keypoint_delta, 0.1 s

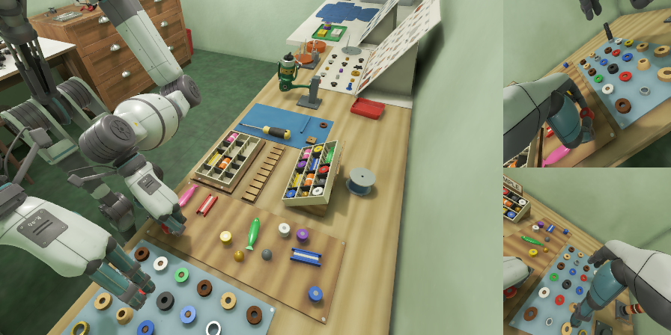R -246 410 162, 0 100 0, 89 0 -45, 119, tips 21 -14 152, 30 130 154, 6 130 155. L -224 556 326, 3 100 -2, -84 4 54, 9, tips 24 -36 133, 26 -77 135, 9 -54 86. Base. Camera 582, -2 73 69, 100 3 0

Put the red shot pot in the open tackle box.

R500500500t500500500i500500500m500500500 L515479521507499494492500505t500495499i501506498m500500497 B500500500
